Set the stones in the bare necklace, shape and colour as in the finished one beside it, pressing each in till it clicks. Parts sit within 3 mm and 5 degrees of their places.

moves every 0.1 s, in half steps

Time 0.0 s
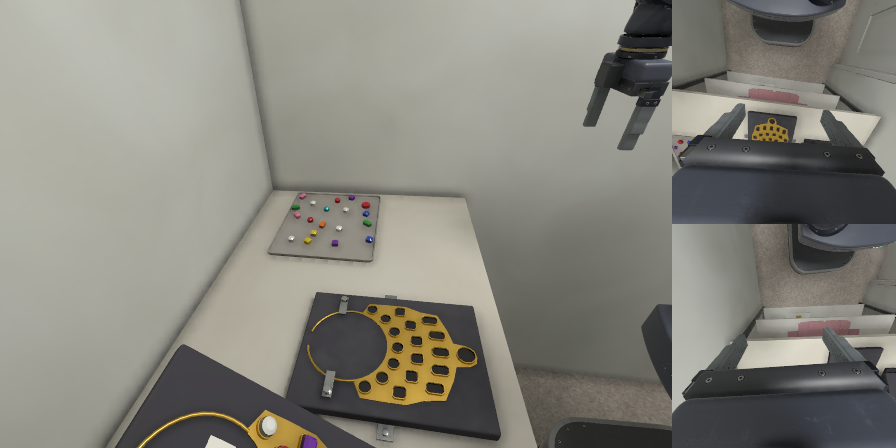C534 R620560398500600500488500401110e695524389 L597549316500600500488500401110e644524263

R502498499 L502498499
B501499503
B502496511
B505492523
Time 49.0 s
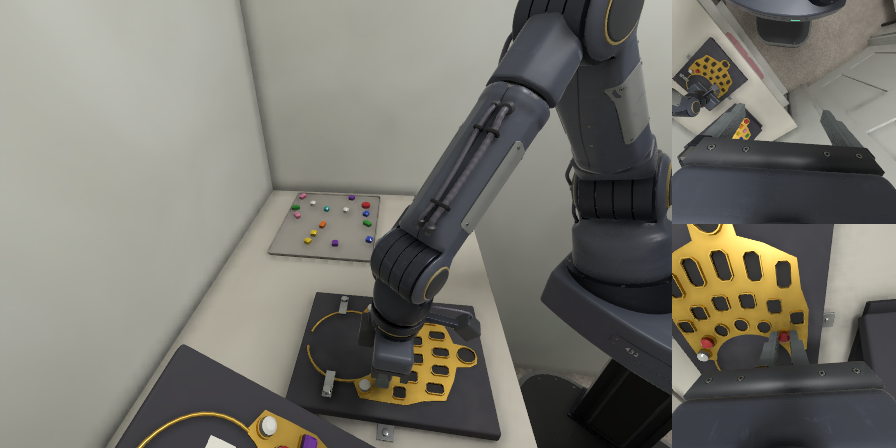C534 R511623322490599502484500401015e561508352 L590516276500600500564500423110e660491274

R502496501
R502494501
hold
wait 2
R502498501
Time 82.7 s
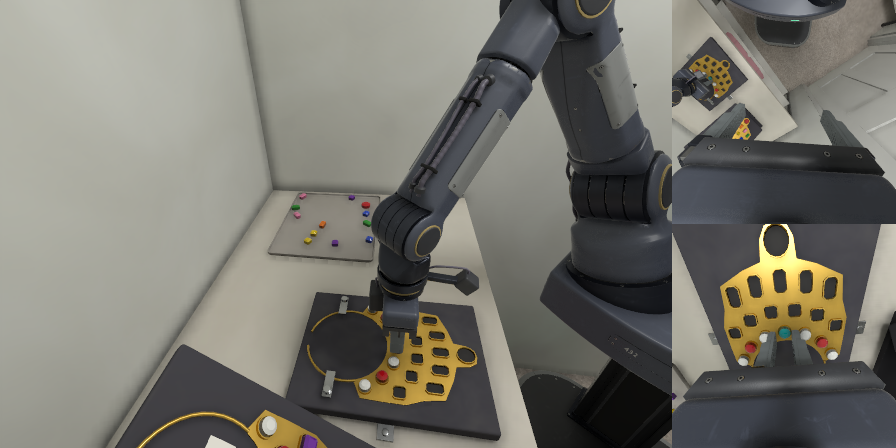C534 R519620336500600500483500401021e563503365 L589516276500600500564500423110e661490274

R489466547
R479472571500498500500
R473480586500498500506
R471488596500498500500
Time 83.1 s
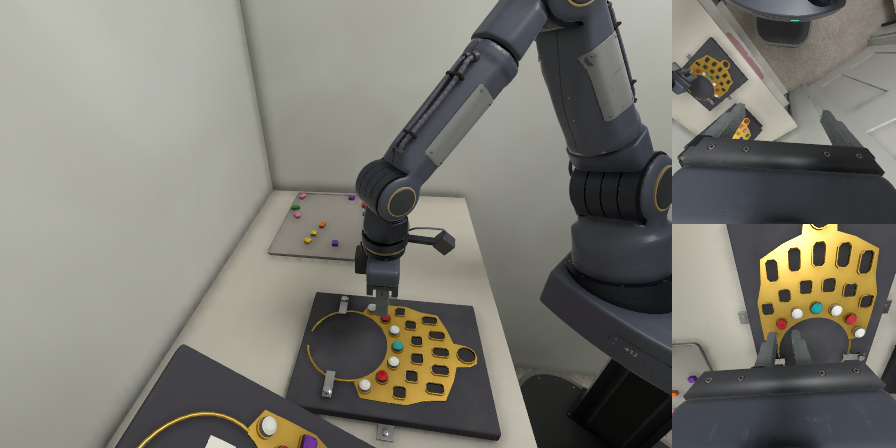C534 R513615353500600500484500401022e565501373 L589516276500600500564500423110e661490274

R471492596
R469496595500498500500
R471498596
R471500596502498501500
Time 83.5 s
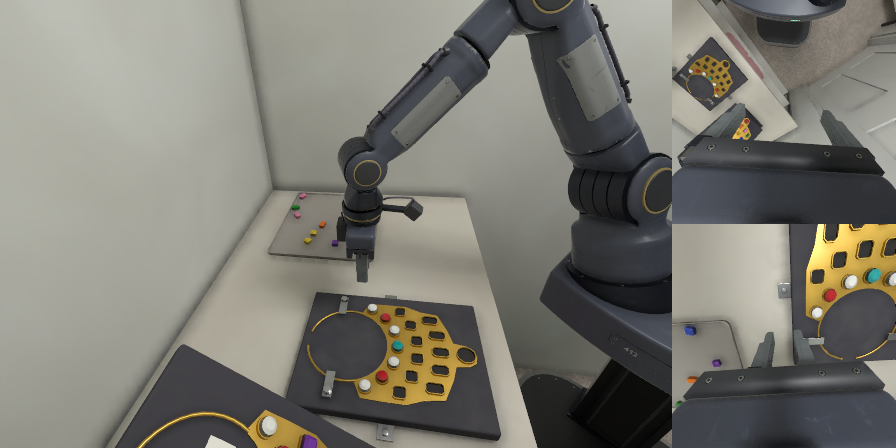C534 R506614374500600499486500401027e564503381 L589516276500600500564500423110e661490274

R470502598
R471504596500498500500
R468506597
R469508595499498502500
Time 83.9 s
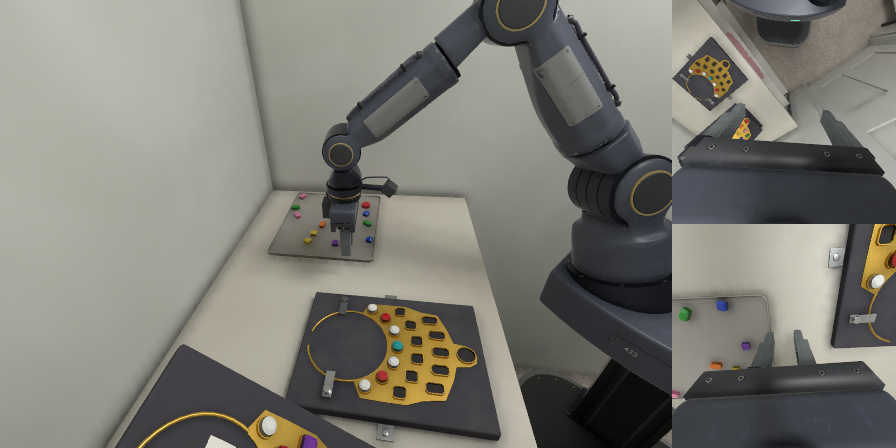C534 R499616395500600499487499401027e560507387 L589516277500600500564500423110e661490274

R472512592
R477514581502498501500
R480516568
R485514546
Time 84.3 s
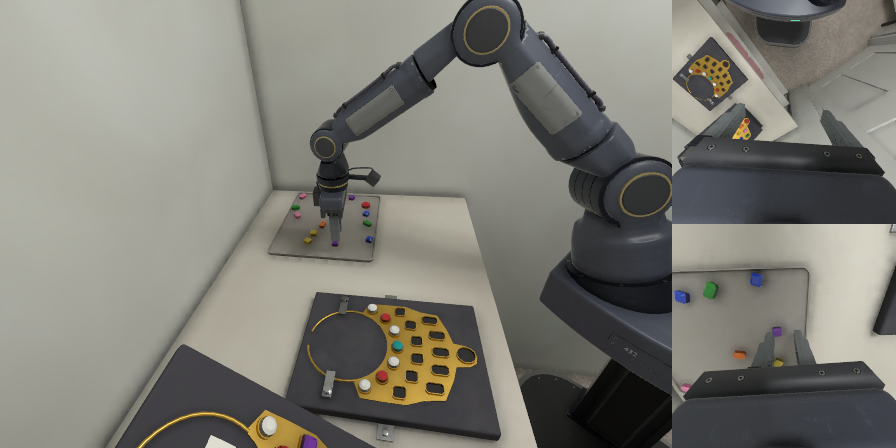C534 R494619411500600500488500401027e555513393 L589516277500600500564500423110e661490274

R493512527
R499506513
hold
hold
hold
